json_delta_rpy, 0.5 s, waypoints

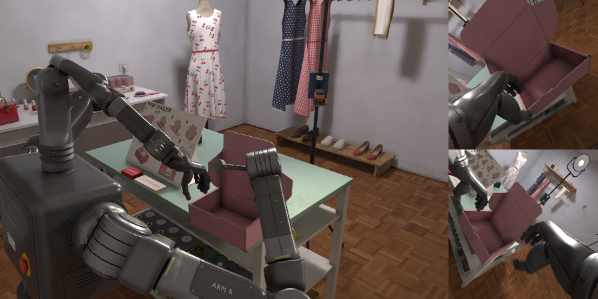R 484 -162 1028, 26 20 -94, 73 60 33, 47, tips 15 16 124, 21 78 125, 4 78 125, -13 78 121, -27 80 110. L 461 82 934, 5 -1 -100, -100 4 -5, 47, tips 15 -16 124, 21 -78 125, 4 -78 125, -12 -78 122, -27 -80 109. Base. Camera -204 -765 1516, 63 68 -37, 73 -68 0

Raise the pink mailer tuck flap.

{"right": {"position": {"x": -2.6, "y": -7.5, "z": 4.8}, "rotation": {"roll": 0.9, "pitch": -0.2, "yaw": -1.1}, "thumb": {"thumb_x": 0.0, "thumb_y": 0.1, "thumb_z": 0.0}, "index": {"index_x": 0.0, "index_y": 0.8, "index_z": 0.2}, "middle": {"middle_x": 0.0, "middle_y": 0.2, "middle_z": 0.0}, "ring": {"ring_x": 0.0, "ring_y": -0.5, "ring_z": 0.0}, "little": {"little_x": 0.1, "little_y": 0.0, "little_z": 0.0}}, "left": {"position": {"x": 1.7, "y": -12.9, "z": -2.1}, "rotation": {"roll": 0.5, "pitch": -0.1, "yaw": -0.1}, "thumb": {"thumb_x": 0.1, "thumb_y": 0.3, "thumb_z": 0.0}, "index": {"index_x": 0.0, "index_y": -0.1, "index_z": 0.0}, "middle": {"middle_x": 0.0, "middle_y": -0.1, "middle_z": 0.0}, "ring": {"ring_x": 0.0, "ring_y": 0.2, "ring_z": 0.0}, "little": {"little_x": 0.0, "little_y": -0.1, "little_z": 0.0}}}
